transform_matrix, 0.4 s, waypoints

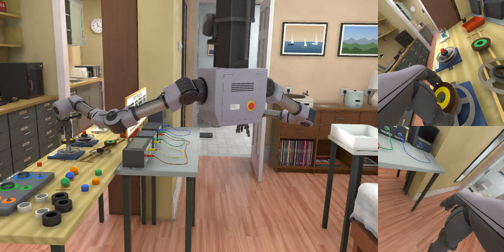R 414 -396 52, 0 0 -100, 100 0 0, 96, tips 15 -12 123, 26 105 124, 5 106 125, -16 106 122, -40 102 103. L 522 683 92, 0 1 -100, -99 16 0, 68, tips 15 -6 124, 24 -89 126, 5 -88 125, -12 -42 56, -28 -39 51. Base. Camera -1268 873 555, 87 -45 -22, -45 -89 2
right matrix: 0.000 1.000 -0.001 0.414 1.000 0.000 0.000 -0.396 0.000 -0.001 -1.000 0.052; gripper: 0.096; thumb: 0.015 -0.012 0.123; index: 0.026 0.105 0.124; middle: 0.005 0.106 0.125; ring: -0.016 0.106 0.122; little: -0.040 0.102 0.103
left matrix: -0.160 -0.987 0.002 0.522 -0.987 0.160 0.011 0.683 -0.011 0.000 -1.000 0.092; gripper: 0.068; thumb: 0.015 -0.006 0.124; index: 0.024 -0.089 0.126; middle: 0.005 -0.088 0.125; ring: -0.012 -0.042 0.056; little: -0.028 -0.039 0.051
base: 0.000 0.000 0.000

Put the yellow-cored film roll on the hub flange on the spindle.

right matrix: 0.000 1.000 0.000 0.415 1.000 0.000 -0.001 -0.396 -0.001 0.000 -1.000 0.052
left matrix: -0.160 -0.987 0.003 0.522 -0.987 0.160 0.012 0.683 -0.013 -0.001 -1.000 0.082; gripper: 0.053; thumb: 0.016 -0.020 0.124; index: 0.023 -0.082 0.126; middle: 0.005 -0.080 0.124; little: -0.027 -0.039 0.051
